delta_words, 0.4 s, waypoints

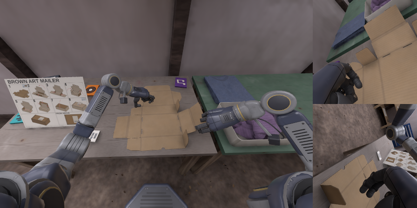R 213 433 254, -14 91 40, -95 0 -32, 46, tips 15 16 124, 24 77 126, 6 77 125, -10 40 66, -21 39 60. L -69 494 436, 10 99 4, -94 10 -33, 29, tips 16 -17 107, 16 -77 107, 6 -43 74, -10 -40 66, -21 -39 60. Base. Head 0 48. Camera 623, 0 74 67, 100 1 0

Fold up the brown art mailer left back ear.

R left 4 tipaway 0 close 1t500500500i500500500m500500500r500500500l501501499 L left 4 down 2 tipaway 0t500500500i500500500m500500500r500500500l500500500 B501502499 E499500
